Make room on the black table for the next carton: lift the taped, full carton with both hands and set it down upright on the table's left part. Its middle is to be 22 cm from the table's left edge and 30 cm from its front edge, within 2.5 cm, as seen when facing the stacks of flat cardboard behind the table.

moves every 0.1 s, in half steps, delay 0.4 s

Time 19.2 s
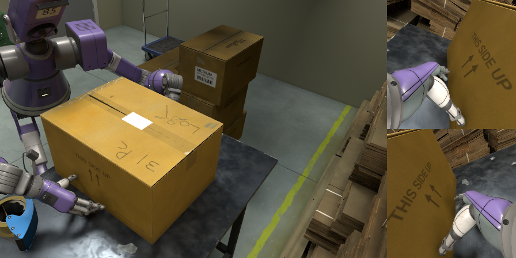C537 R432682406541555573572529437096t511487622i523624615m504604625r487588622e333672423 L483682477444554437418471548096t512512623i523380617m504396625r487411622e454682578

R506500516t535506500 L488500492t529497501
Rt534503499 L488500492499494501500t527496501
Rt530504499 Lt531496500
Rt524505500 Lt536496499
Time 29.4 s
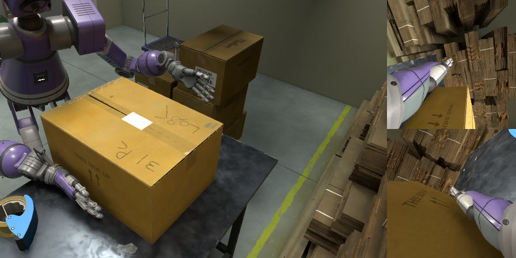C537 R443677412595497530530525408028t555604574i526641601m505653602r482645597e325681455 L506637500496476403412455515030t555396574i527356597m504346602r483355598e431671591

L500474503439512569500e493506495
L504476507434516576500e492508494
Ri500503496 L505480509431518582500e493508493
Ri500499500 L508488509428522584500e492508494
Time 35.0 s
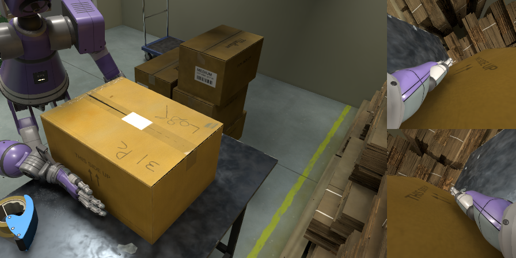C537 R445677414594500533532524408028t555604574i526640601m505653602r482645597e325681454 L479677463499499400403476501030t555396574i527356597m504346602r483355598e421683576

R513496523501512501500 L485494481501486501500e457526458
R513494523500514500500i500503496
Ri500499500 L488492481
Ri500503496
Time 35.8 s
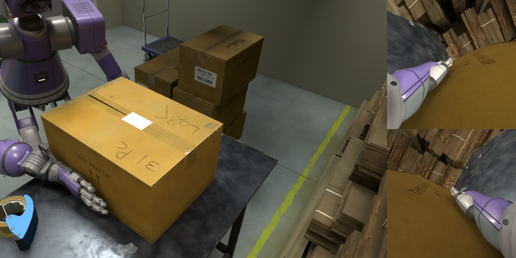C537 R445677415594502534533522408028t555604574i526640601m505653602r482645597e325681454 L478678461495500400403476505030t555396574i527356597m504346602r483355598e424682577

R517484531509514498500i500503497 L484484482503478503500
R518480532510514499500 L483482481504478504500
R520476534511514501500 L483478481507478505500
R521472535i500500499 L484478479508478506500
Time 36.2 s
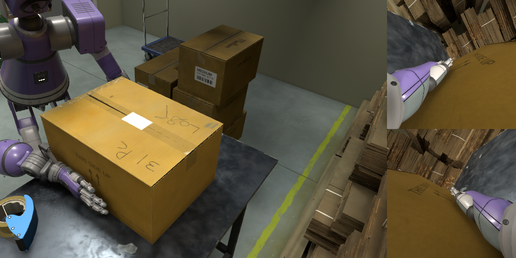C537 R445678415594503534532522408028t555604574i526641600m505653602r482645597e325681454 L478677461495500400403476505030t555396574i527356597m504346602r483355598e423682577

R524470538517512498500i500500499 L487474480508478506500
R525470537520512501500i501500500 L485472478508480506500
R528470537i501503496 L485470478
R528470537521512502500 L487470477505482506500
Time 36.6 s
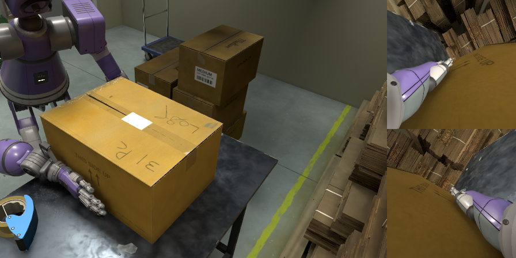C537 R445678415595506532530520407029t555604574i526643598m505653602r482645597e326682456 L477677461495499400403476505030t555396574i527356597m504346602r483355598e423683576

R529472538i500500499 L487470477505482506500
R529472538521510502500i500499500 L487470477507482505500
Ri500503496
Ri500505494 L485474478506482503500
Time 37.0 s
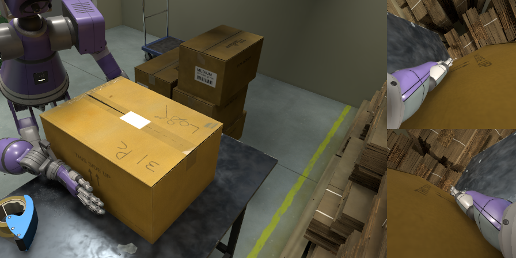C537 R445676414595507531529520406028t555604574i527641600m505653602r482645597e326683457 L478676461497502400404474503030t555396574i527356597m504346602r483355598e423683576

R528478540
L485476478
hold
R526476544i500499500 L483476478
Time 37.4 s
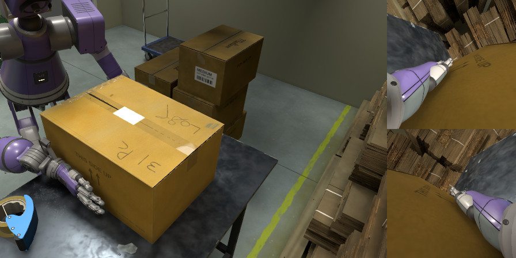C537 R445675414595508530528522406027t555604574i526638603m505653602r482645597e328683457 L478675461497503400404472502030t555396574i527356597m504346602r483355598e425682576

R526476547518508502500i501503496 L480474478504482504500
R526474547521508505500 L480474478507482507500
R528474545524510508500 L480472478510482508500
R530474545528510510500 L484470477511482509500
R530476545529510511500i500499500e563512548 L486470475512482513500
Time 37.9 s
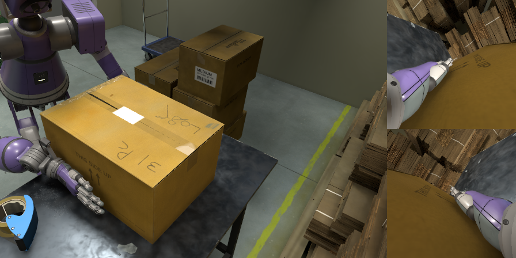C537 R445675414595508530528522406027t555604574i526639602m505653602r482645597e328683458 L478675461497503400404471502030t555396574i527356597m504346602r483355598e425682576

R533474545529510514500i500503496e562508536 L487470474513482515500
R532474544529510517500e562504527 L487470474516482515500
R533476545529510520500e560500516 L487470474516482515500
R532476544529510523500e555494504 L487470474516482515500
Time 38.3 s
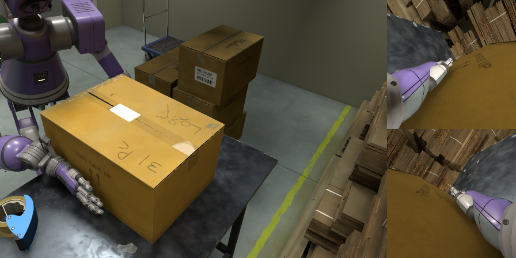C537 R445675414595512530526526407028t555604574i527641601m505653602r482645597e329683458 L478675461497508400406466500030t555396574i527356597m504346602r483355598e426682576

R532480544527512524500e555492498 L487472474516482515500
R530480545526512525500i500499500e555490498 L487472474518482514500
R530482545523512525500i500503496e554488497 L487474474516482512500
R530482545520512525500e553488495 L486474475515484511500
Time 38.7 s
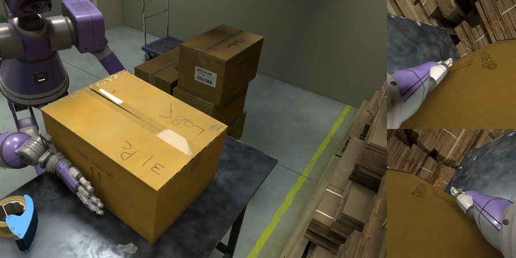C537 R446673413593517531523536410028t555604574i526641600m505653602r482645597e331681455 L478675461496516401410456497030t555396574i527356597m504346602r483355598e431681574

R528486545517512522500e550490495 L486478475514484509500
R528488545515512522500e547490498 L486480475514484506500
Ri500499500e547494504
R526490544i501503497
